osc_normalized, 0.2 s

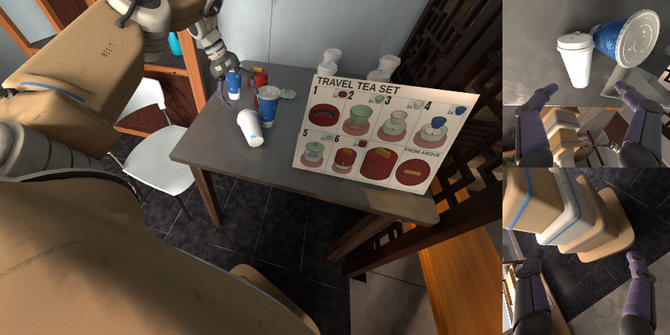R 173 -283 723, -28 60 -75, 75 -35 -56, 126, tips 0 -74 146, 0 74 147. L 533 444 929, 22 -36 -91, 70 -59 40, 90, tips 0 54 146, 0 -53 147. Base. Camera 88 47 1287, 49 39 -78, 62 -78 0

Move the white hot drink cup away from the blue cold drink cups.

[0.000, 0.000, 0.000, 0.000, 0.000, 0.000, -1.00, 0.000, 0.000, 0.000, 0.000, 0.000, 0.000, 0.000, 0.000, -0.103, -0.004, 0.006, 0.000, -0.43, 0.000, 0.000, 0.000, 0.000, 0.000, 0.000, 0.001, 0.003, 0.000]
